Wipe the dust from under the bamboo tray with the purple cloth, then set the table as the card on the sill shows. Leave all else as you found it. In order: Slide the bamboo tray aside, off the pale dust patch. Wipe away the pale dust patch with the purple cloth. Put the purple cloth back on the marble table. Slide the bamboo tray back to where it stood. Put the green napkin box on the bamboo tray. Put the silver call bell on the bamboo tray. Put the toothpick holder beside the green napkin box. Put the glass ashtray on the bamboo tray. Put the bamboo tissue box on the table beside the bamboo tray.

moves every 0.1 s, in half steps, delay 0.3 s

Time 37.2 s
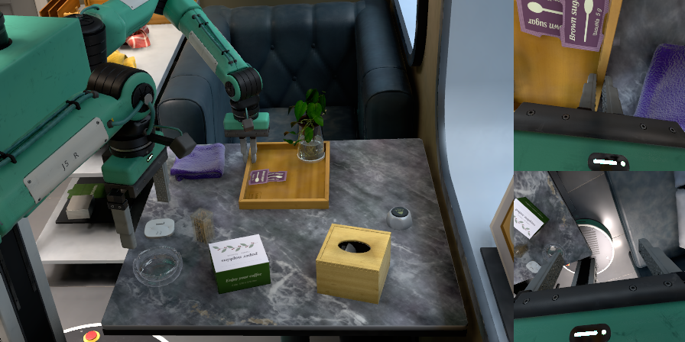C532 R446649460500600501469501405110e387614390 L478728631499600500401499510010e426632696

L588500497e563498467
L586500496
L586500496
L584502496
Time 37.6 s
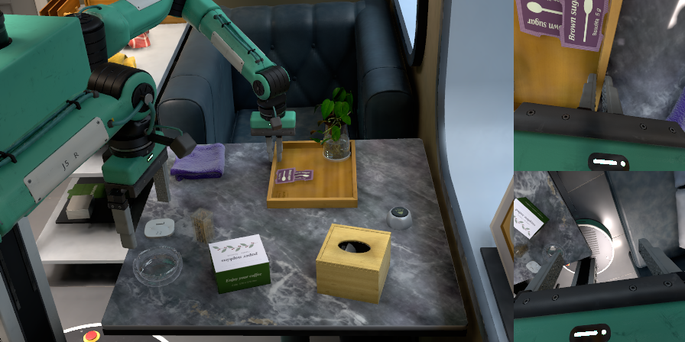C532 R446649460500600501469501405110e387614390 L496728630499600500401499510010e438633691

L586502496
L584502496
L573502497e548502461
L563502498e543500462
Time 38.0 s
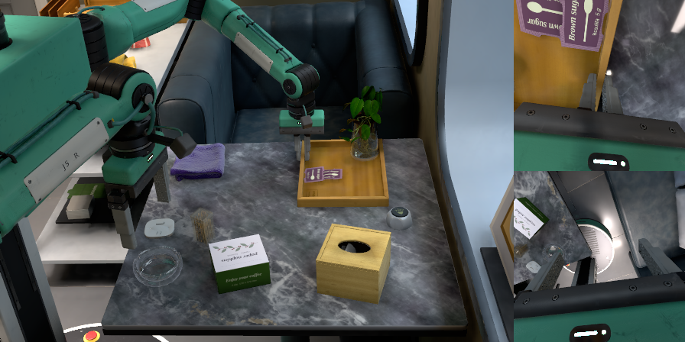C532 R446649460500600501469501405110e387614390 L513728629499600499401499510010e449633684

L548502501503498497500
L531502500
L514502502
L504502501501500498520
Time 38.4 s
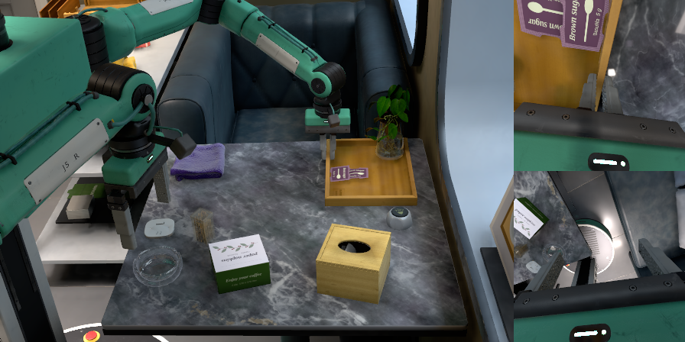C532 R446649460500600501469501405110e387614390 L529728628499600499401499510010e459634676

hold
hold
hold
hold
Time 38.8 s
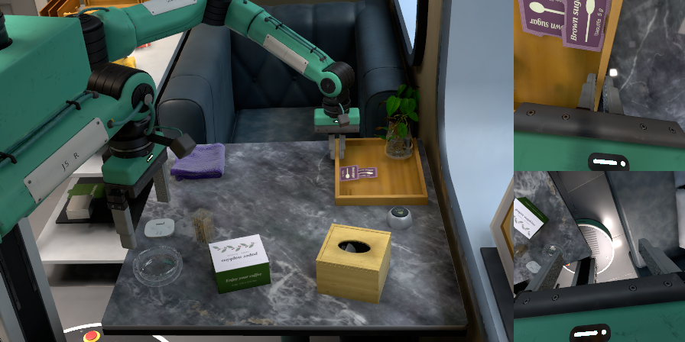C532 R446649460500600501469501405110e387614390 L533728628500600499400500510023e461634674

hold
hold
L497482495
L491466487502504501500
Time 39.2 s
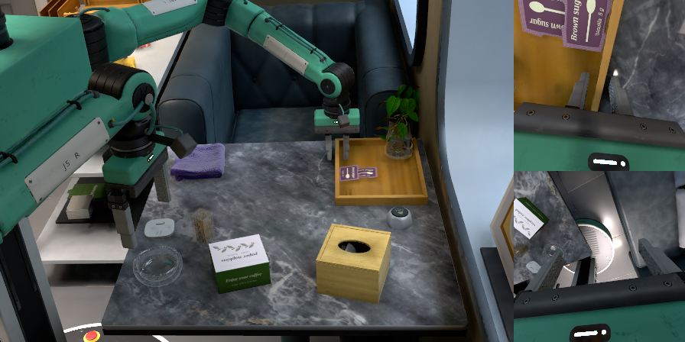C532 R446649460500600501468501405110e387614390 L533728628500600499400500510030e461634674

L475458464501512496500
L459464439502522494500
L449470420502528492500
L444478410504530493500e513488489
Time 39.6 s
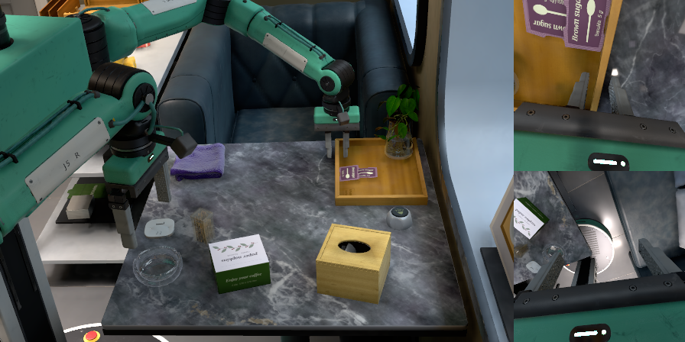C532 R446649461500600501469501405110e387614390 L533725627500600500401500511030e461633675

L442482410504530493500
L442482410504532493540
L442482410504532493540
L440482407504532493540
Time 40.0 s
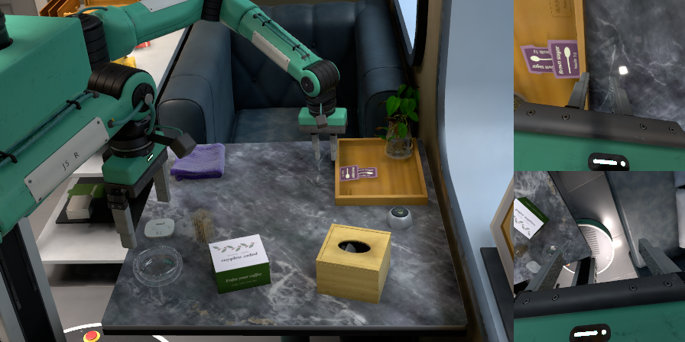C532 R446649461500600501468501405110e387614390 L523719612505600501404505528030e460631675

L442482410504530493540e538492461
L442482410504530493540e542492451
L442482410506532493500e546492444
L442482410506532493500e548496436
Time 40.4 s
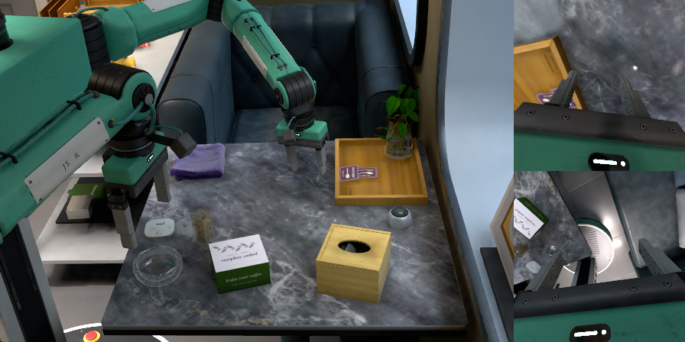C532 R446649460500600501469501405110e387614390 L512716593512599503414509550070e465630670

L442482410506530493500e549492426
L441482411508530494500e551492421
L441482411508532494500e547492409
Re502502501 L442482410508532494500e545490402
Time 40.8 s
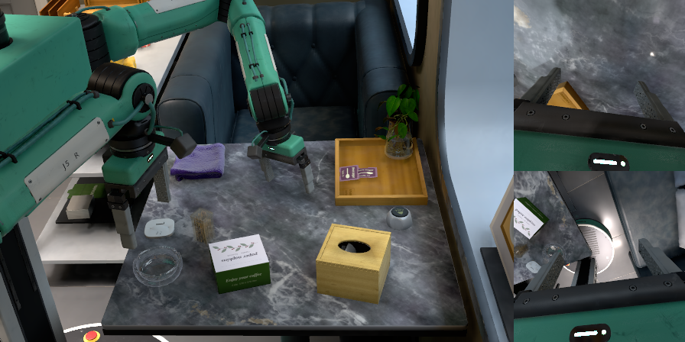C532 R446649460500600501469501405110e387614390 L500712574518598504428510568110e474629659

L441484411508530494500e542494391
L444478408508530492500
L441484411510530492500
L443482412510530494500
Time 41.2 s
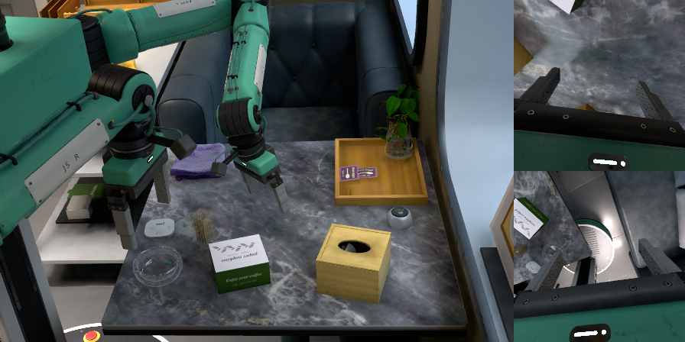C532 R446649460499600501468501405110e387615390 L488709556523597505445509583110e484627641

L446482417510528494500
L450484424510526494500e508488388
L462488442507520496500e502490416
L475492462505512497500e500492446
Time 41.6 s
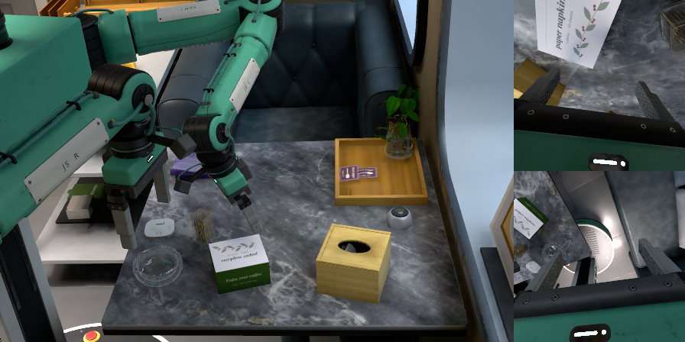C532 R446649460500600501469501405110e387614390 L476705537529595506465505593110e491625616

L486496484500506500500
hold
hold
L499498502500500500500
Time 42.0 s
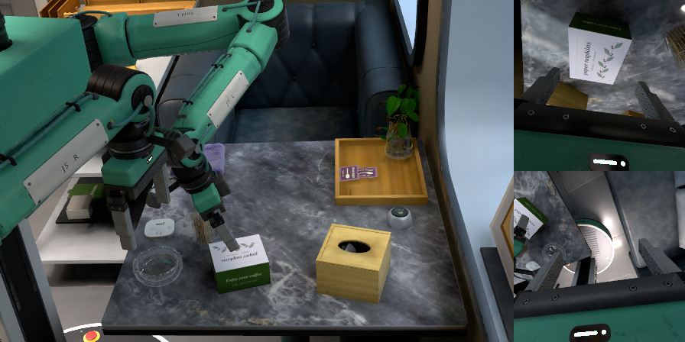C532 R445649460500600501469501405110e387614390 L468703524533594508479500598110e491623598

L499500502
L498514499
L498532499
L499552498
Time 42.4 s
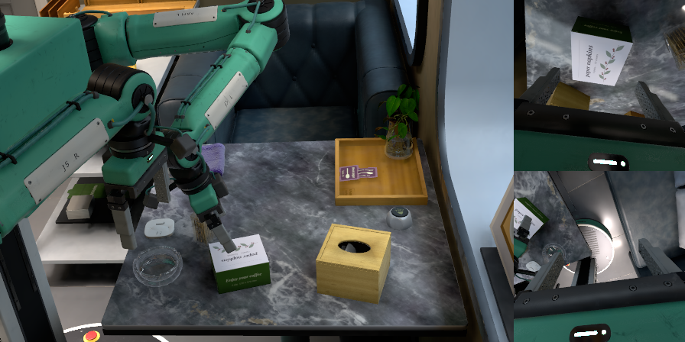C532 R446649460500600501469501405110e387614390 L468703523533594507480500598110e491623597

L501566498
L502564501
L503552503
L503540503
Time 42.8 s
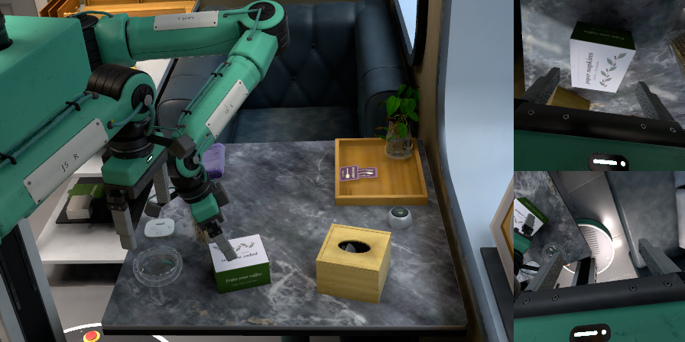C532 R446649460500600501468501405110e387614390 L468709522533594507480500598110e492627595

L503532503
L501518502
hold
hold
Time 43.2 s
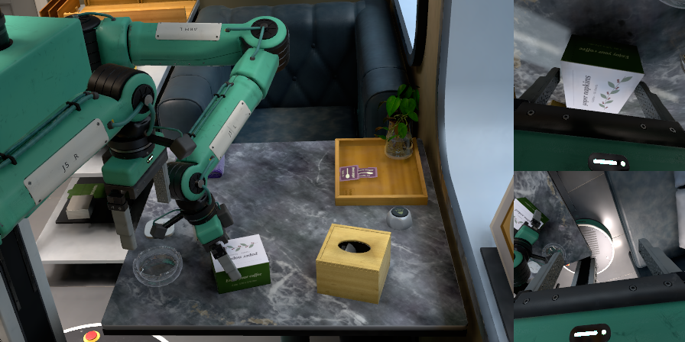C532 R446649460500600501469501405110e387614390 L468721522533594507480500598110e491635594

L499498502500498500497
hold
L499498502500500500497
hold
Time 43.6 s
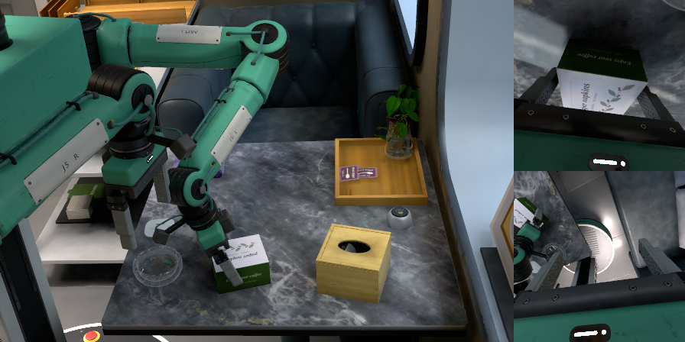C532 R446649460500600501469501405110e387614390 L469724522533594507480500598110e491636594

L499498502500500500497
hold
L499500502500500500497
hold
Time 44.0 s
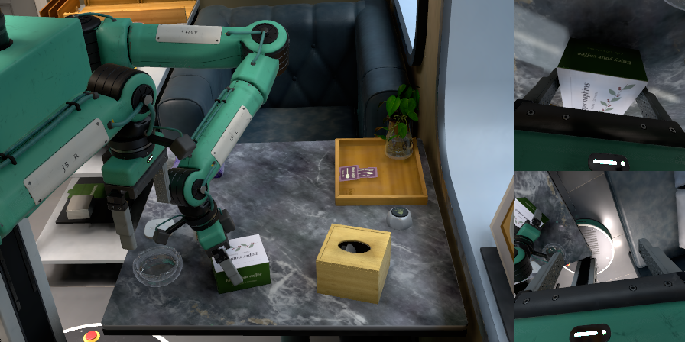C532 R446649460500600501469501405110e387614390 L469723522533594507479500598104e491636594

L498498501500500500497
L498498501
L498498501499500498497
hold
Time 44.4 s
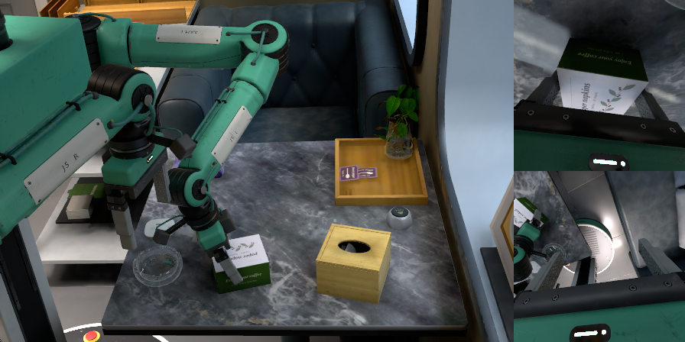C532 R446649460500600501469501405110e387614390 L469724522533594507479500598098e491636594

L499498502500500500500
hold
hold
hold
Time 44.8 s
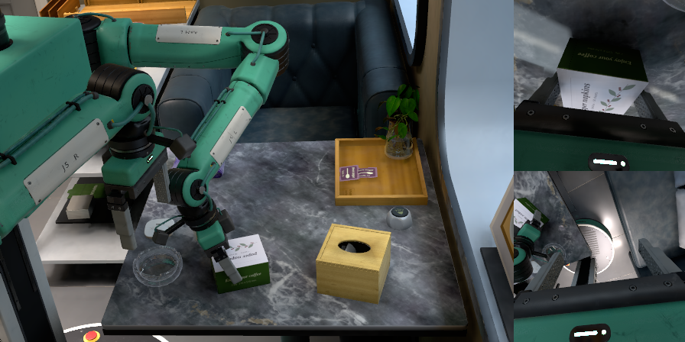C532 R446649460500600501469501405110e387614390 L469724522534594507479500598095e491636594

hold
L499500504
hold
L499500504
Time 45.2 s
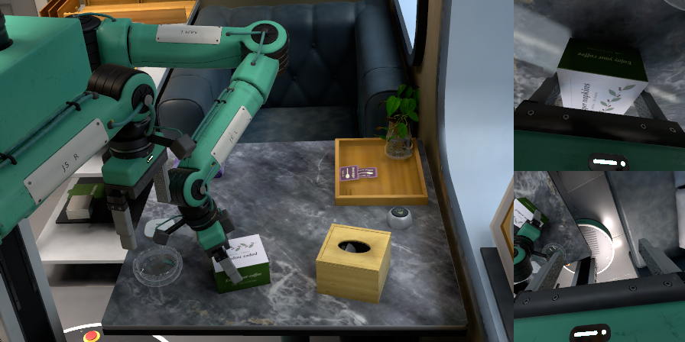C532 R446649460500600501469501405110e387614390 L469723522533594507479500598095e491636594

hold
hold
L501482504
L508466510500496500500
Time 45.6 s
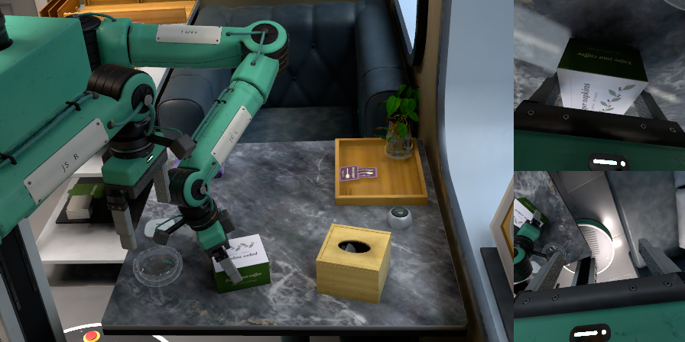C532 R446649460500600501469501405110e387614390 L469724522533594507479500598095e491636594

L531458525498486501500e504470540
L555464542497474503500e503472565
L574476557496466505500e501478581
L582488564496462505500
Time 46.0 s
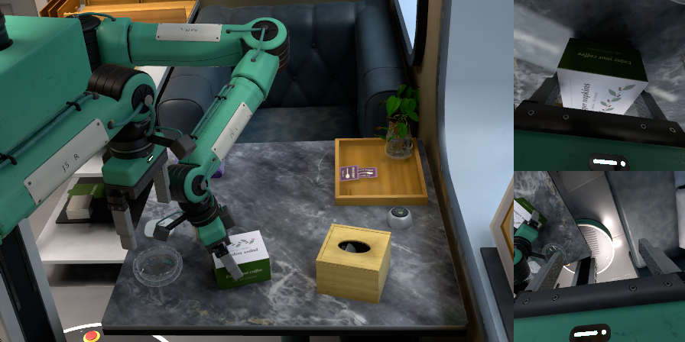C532 R446649460500600501469501405110e387614390 L470720523533594508478500598095e491634595

L585492567497460503500
L587490567499460504500
L585492567499460504500
L585494567499460502500
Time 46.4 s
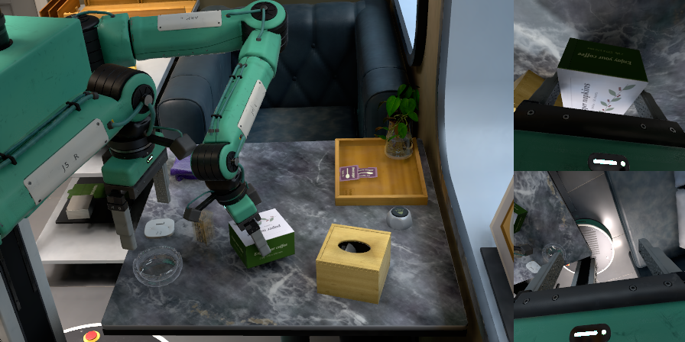C532 R446649460500600501469501405110e387614390 L484716534528595512457501590095e491630611

L585494567502460501500e490498545
L585492567502460501500e491494533
L586492565502460499500e493496527
L586492565502460499500e494502521
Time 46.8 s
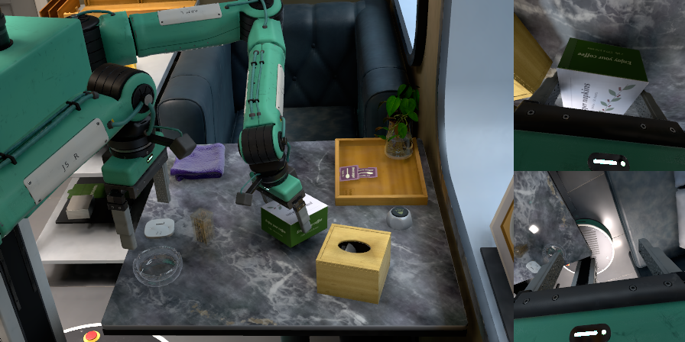C532 R446649460500600501468501405110e387614390 L502714547521596518433500574095e489629625

L585492567502460499500e496504514
L586492565504460499500e498504506
L586492565505460497500e501504496
L587492563505462495500e505504491
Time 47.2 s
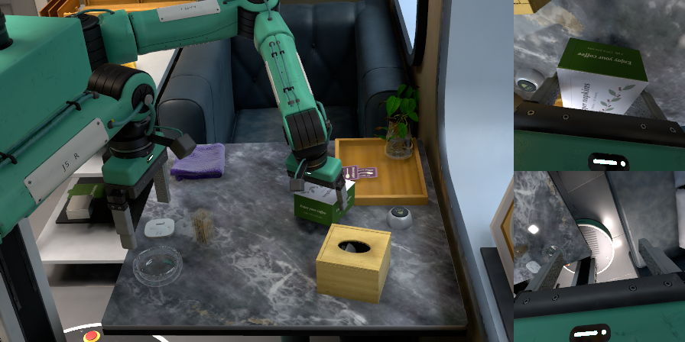C532 R446649460500600501469501405110e387614390 L520713561514596525414499552095e487629632

L588496559505466495500e506510479
L590504551505474497500e509516465
L590512541505482497500
L585518531503490497500
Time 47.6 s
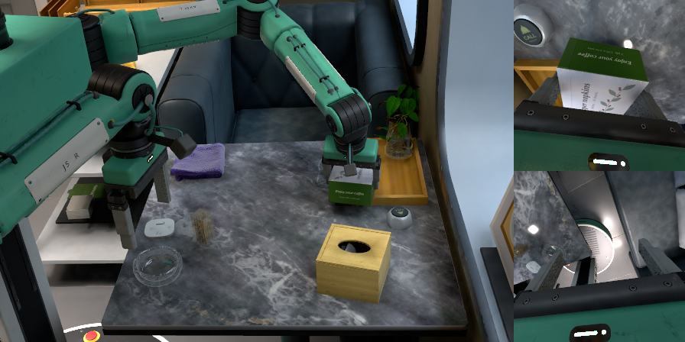C532 R446649460500600501468501405110e387614390 L539712574507595531403499525095e487629632

L565516520
L542512512501500498500
L519504505
L504500501
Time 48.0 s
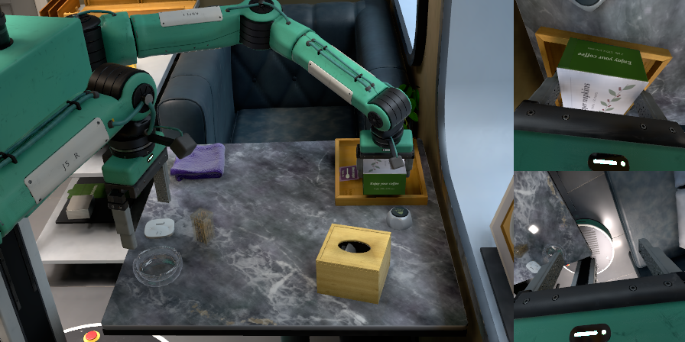C532 R446649460500600501468501405110e387614390 L557714584503594534400499510095e489633624

L498498499
hold
hold
hold
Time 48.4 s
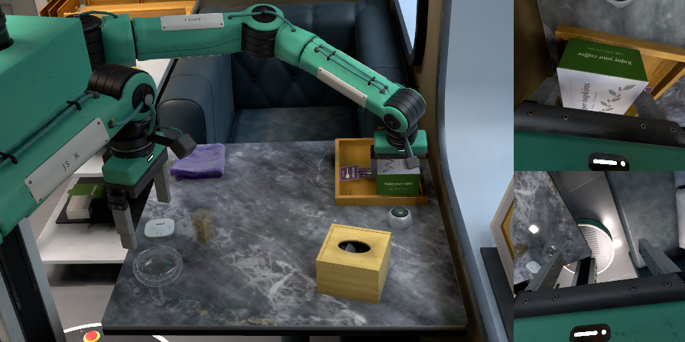C532 R446649460500600501469501405110e386614390 L563716585503594534400500510095e490636620

L496498499
hold
L498498499
L498498499
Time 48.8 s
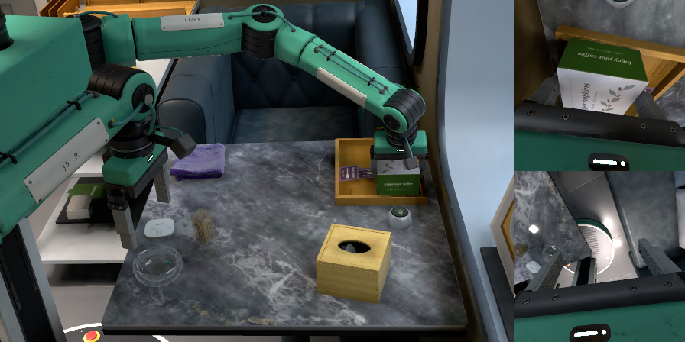C532 R446649460500600501469501405110e386614390 L563716585503594534400500510095e490636620

hold
hold
hold
L502500515
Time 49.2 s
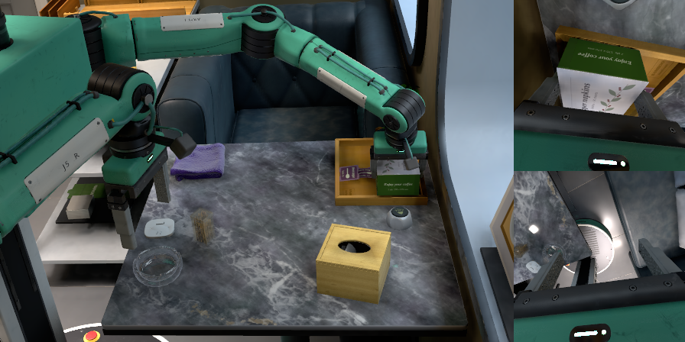C532 R446649460500600501468501405110e386614390 L563716585503594534400500510095e490636620

L506504531
L509516542
L509524542
L510518546e499508504
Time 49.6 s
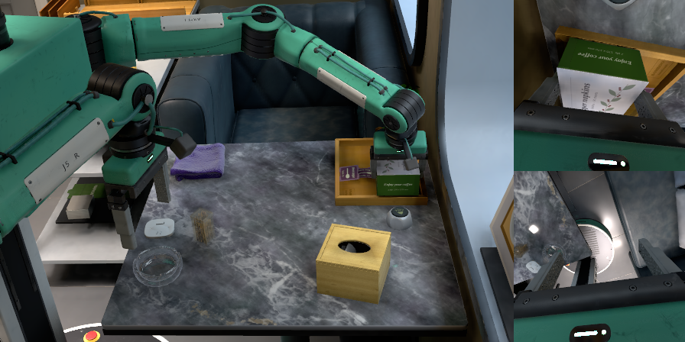C532 R446649460500600501469501405110e386614390 L563716585503594534401500510095e490636620

L508506548
L506506539
L503512526
L501510511
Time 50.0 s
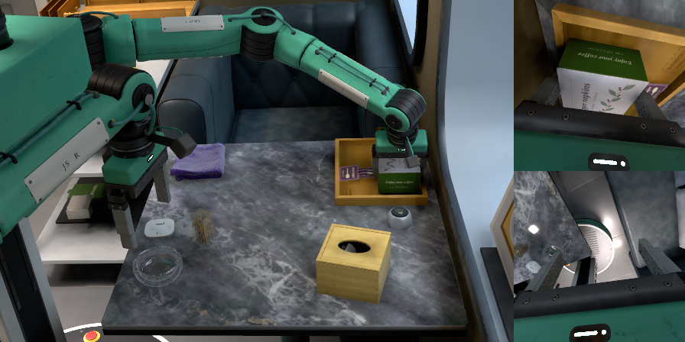C532 R446649460500600501469501405110e386614390 L566720594503594534400500510095e489638623

L499504502500500500511
L498502499
hold
hold
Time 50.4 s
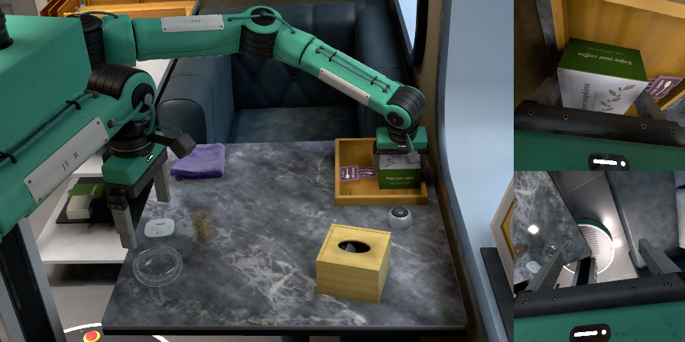C532 R446649460500600501468501405110e386614390 L567722600503594534400500510095e489639625

hold
hold
hold
hold
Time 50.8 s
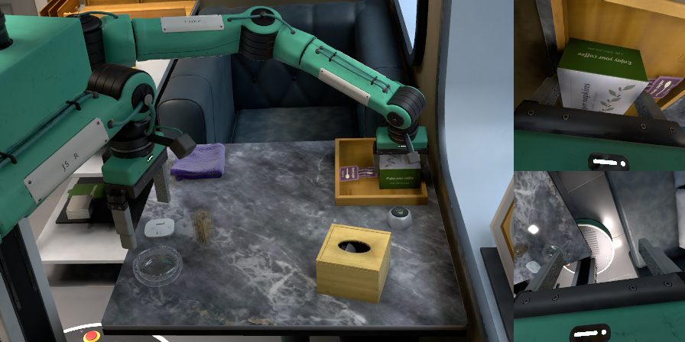C532 R446649460500600501469501405110e387614390 L567722600503594534400500510101e489639625

hold
L498478501
L496456501
L490428497
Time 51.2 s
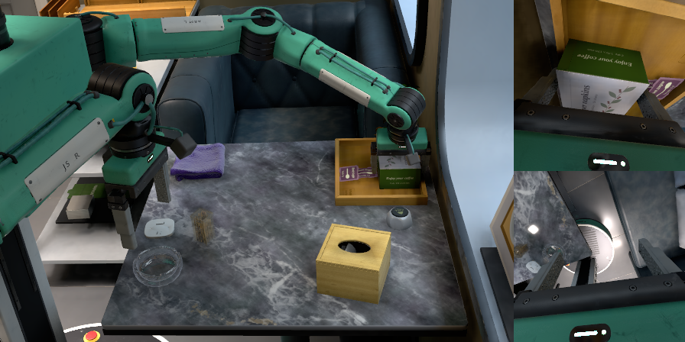C532 R446649460500600501469501405110e387614390 L567722600503594534400500510106e489639625

L481412495500498500500
L454424479495490496500e491456539
L429454458489478495500e487468542
L426486430482460491500e488490528
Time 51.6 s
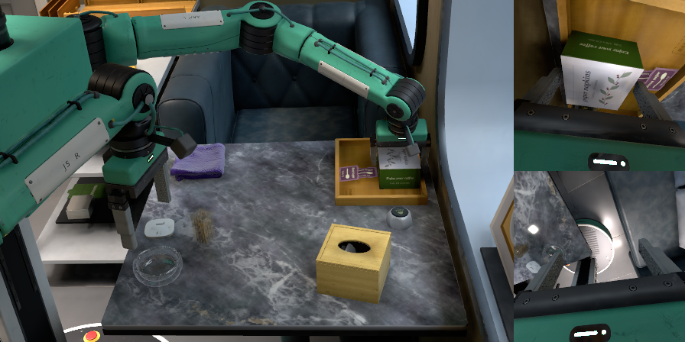C532 R446649460500600501469501405110e386614390 L567715600503594534400500510106e488635628

L440506409474446489473e499508504
L469518394471440492500e509520474
L499518390471440494500
L525516393474444495500
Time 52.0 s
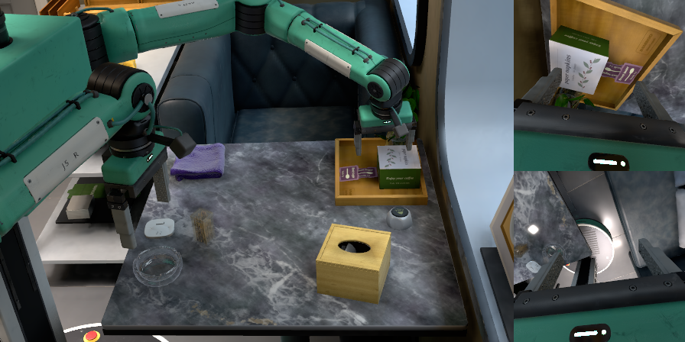C532 R445649460500600501468501405110e386614390 L555704592503596527400505494106e486628637

L536514406478452498500
L536508429484464500500
L525506455490478499500
L514500479494490498500
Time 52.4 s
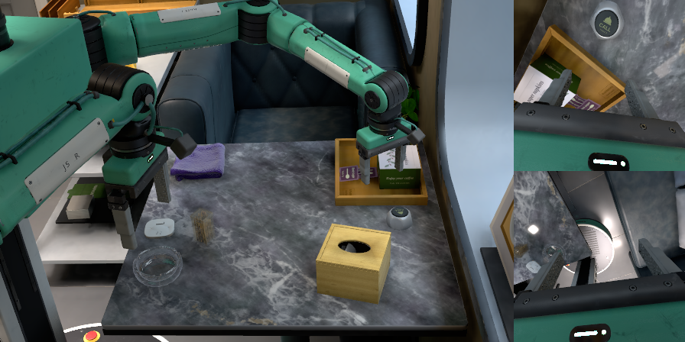C532 R446649460500600501468501405110e387614390 L554708570501600509412505453079e488632629

hold
hold
hold
L498498501500500500500
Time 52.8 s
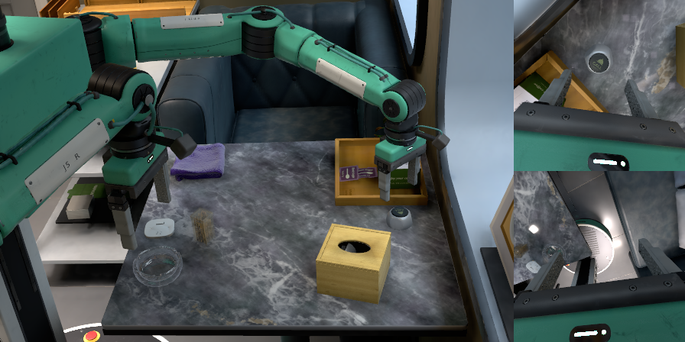C532 R446649460500600501469501405110e387614390 L560709559500600501422500437079e490636619

hold
L498506499
L500520500
L502538499
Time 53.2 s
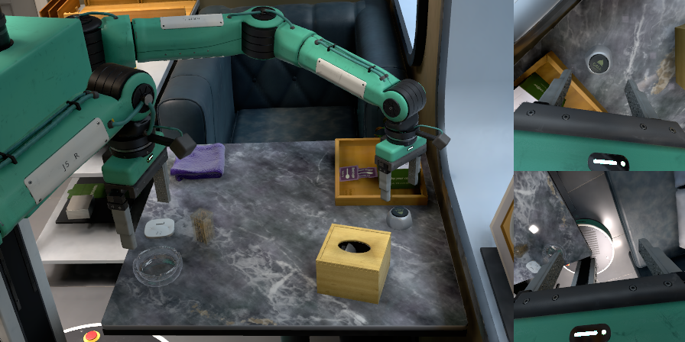C532 R446649460500600501469501405110e386614390 L560709559500600500422500437079e490636619

L504554499e502528471
L504562499e500530469
L501556498
L498546499
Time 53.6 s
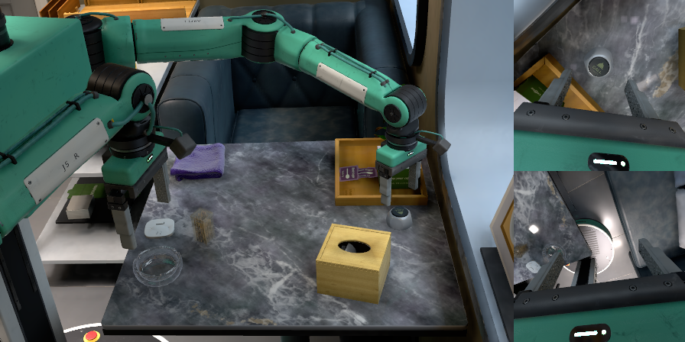C532 R446649460500600501468501405110e386614390 L560713558500600500422500437079e490639617

L498534501
L498522501
L498508501
hold
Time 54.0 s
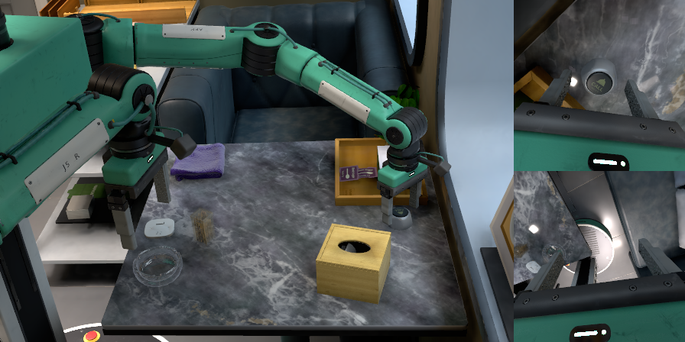C532 R446649460500600501469501405110e386614390 L561725558500600500422500437079e490644613

L498498501500500500497
hold
L498498501500500500497
hold
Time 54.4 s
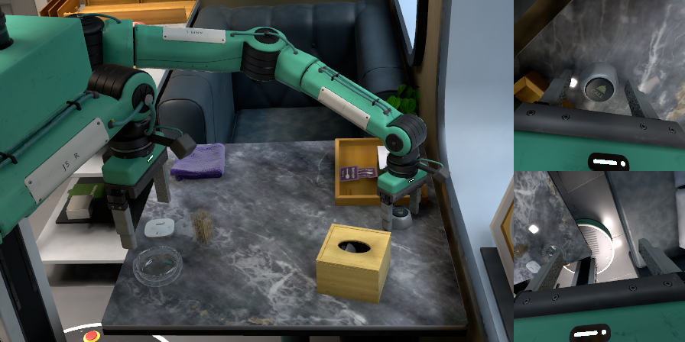C532 R446649460500600501469501405110e386614390 L561729558500600500422500437079e490646613

L498498501500500500497
hold
L498498501500500500497
hold
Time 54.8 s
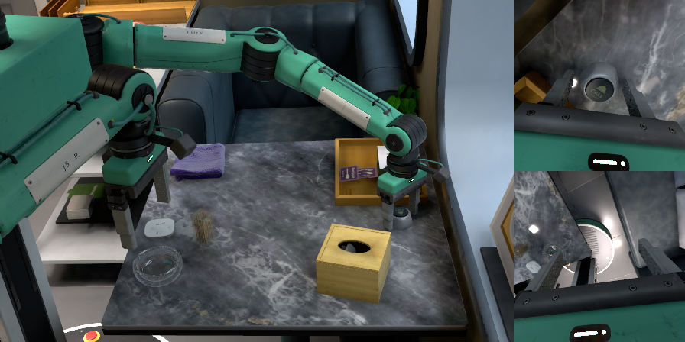C532 R446649460500600501468501405110e386614390 L561729558500600500422500437073e490646613

L498498501501500498497
hold
L498496501498500499497
hold
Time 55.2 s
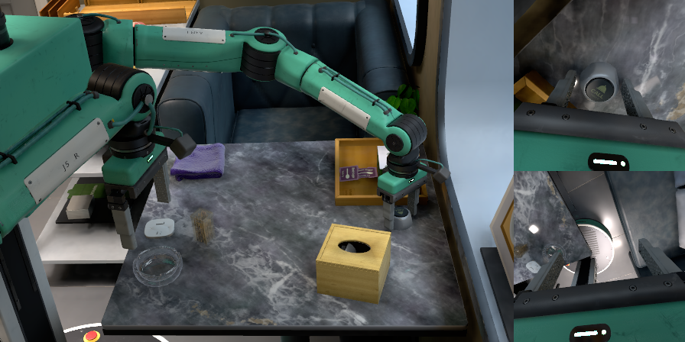C532 R446649460500600501468501405110e386614390 L561729558499600500422500437067e490646612

L498498499500500500497
hold
L498498501500500500497
hold
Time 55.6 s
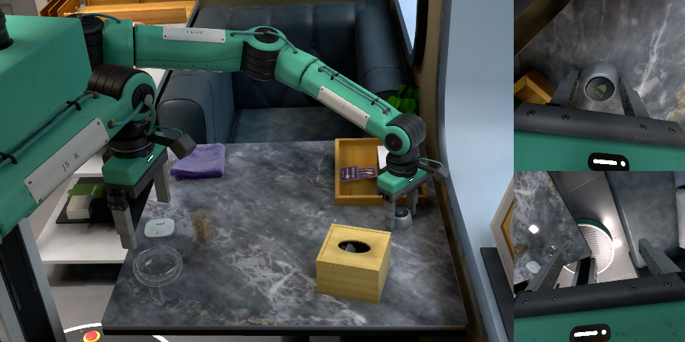C532 R446649460500600501469501405110e386614390 L561729558500600500422500437061e490646613

L499498502500500500497
hold
L498498499500500500497
hold
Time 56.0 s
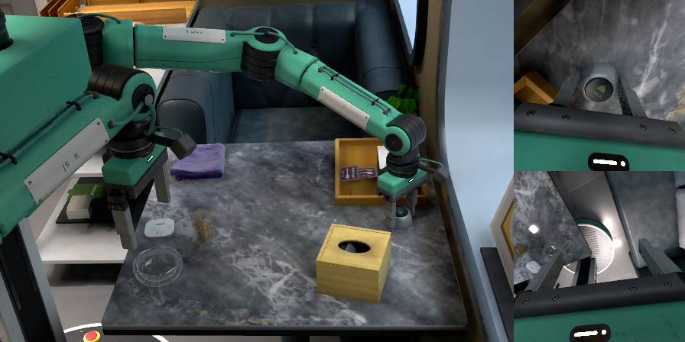C532 R446649460500600501469501405110e386614390 L561729558500600500422500437056e490646613

hold
hold
L498480501
L493460504500496500500
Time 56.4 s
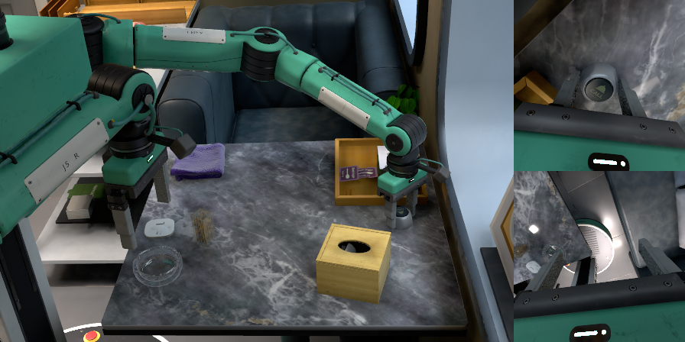C532 R446649460500600501469501405110e386614390 L561729558500600500422500437055e490646613

L476440512500488500500
L454436523500478500500e496456561
L433458542500462500500
L419490563500448500500
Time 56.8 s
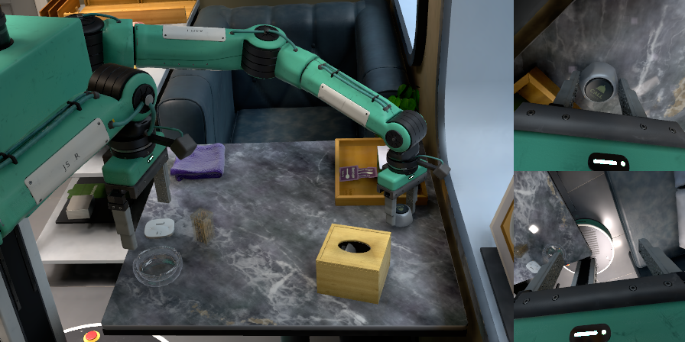C532 R446649460500600501469501405110e386614390 L561725558500600500423500436055e490644614

L429510586499440502500
L452510599499438502500
L480510604499440502500e467496574
L498508597500448500500e472496557
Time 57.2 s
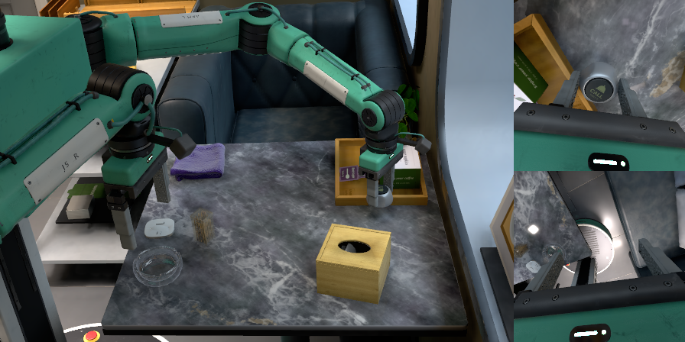C532 R445649460500600501469501405110e386614390 L549717566501600500441501419055e487637632

L509504575500462500500e480500536
L507502550500476500500e488502520
L503502526500488500500
L500500508
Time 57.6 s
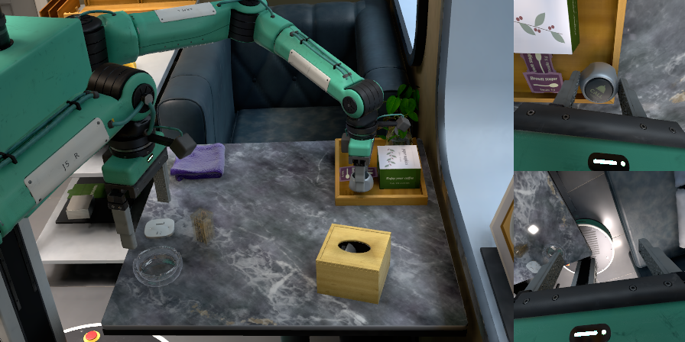C532 R446649460500600501468501405110e387614390 L543720587500600500479500402055e480636649

hold
hold
L503512503
L507528504
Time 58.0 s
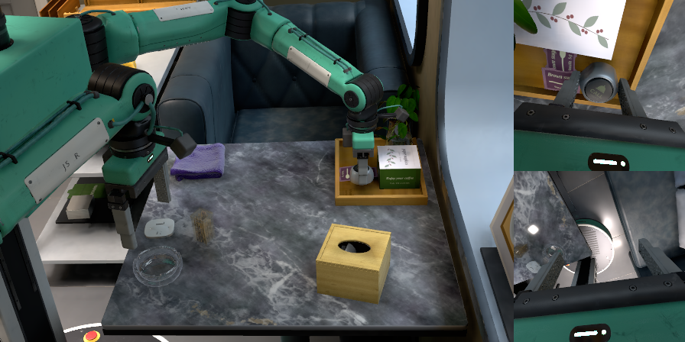C532 R446649460500600501468501405110e387614390 L545720593500600500491500400055e478636653

L505534504
L504528501
L500516500
L498504499500500500511
